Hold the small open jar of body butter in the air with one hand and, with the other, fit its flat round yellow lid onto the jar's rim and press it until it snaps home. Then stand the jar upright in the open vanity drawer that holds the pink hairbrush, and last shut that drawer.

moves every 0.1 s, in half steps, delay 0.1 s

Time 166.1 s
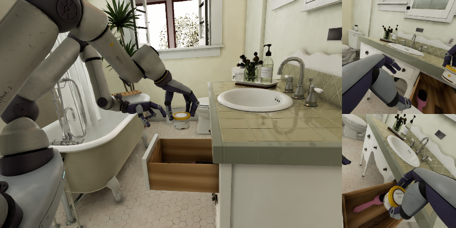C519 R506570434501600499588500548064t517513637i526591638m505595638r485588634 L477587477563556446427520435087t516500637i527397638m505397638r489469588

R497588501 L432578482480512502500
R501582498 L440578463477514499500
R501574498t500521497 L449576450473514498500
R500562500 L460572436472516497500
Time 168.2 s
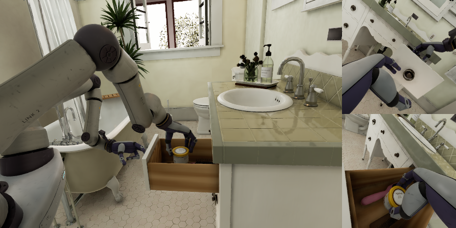C519 R504608435500600499588500547064t516513637i526591638m505595638r485587634 L453621450547525415413500451087t516500637i527397638m505397638r489469588

R495546503
R497538501
R500528500
R498522499
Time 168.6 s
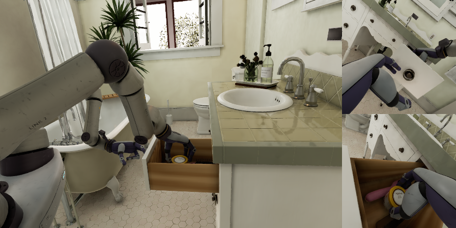C519 R503618435500600499588500547064t516513637i526591638m506595638r485587634 L453621450547525415413500451087t516500637i527397638m505397638r489469588

R497518501
R500512500
R500512500
hold
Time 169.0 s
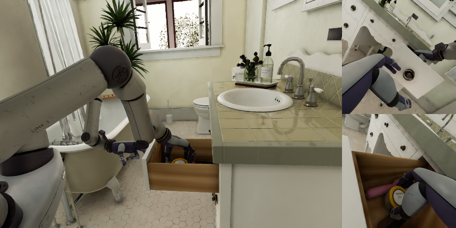C519 R503621435501600499588500547064t516512637i526590638m506594638r485586634 L453621450547525415413500451087t516500637i527397638m505397638r489469588

Rt502523497i499489499r499500500
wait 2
Rt501512500i500495500m500496500
R498506499t500499500i500499500m500499500
Ri500501500m500501500r500501500
Rt500499500i500502500m500502500r500502500
Rt500499500i500502500m500502500r500503500
Rt500498500i500502500m500503500r500503500
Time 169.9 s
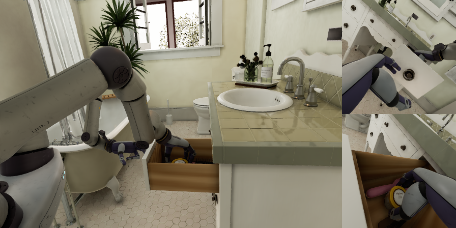C519 R503622435501600499588500547068t516510637i526592638m505595638r485588634 L453621450547525415413500451087t516500637i527397638m506397638r489469588

Rt500492500i501508500m500508500r499512500
R500498500t500490500i501510500m500509500r499515500
R500490500m500505500
R500480500t501497500m500501500
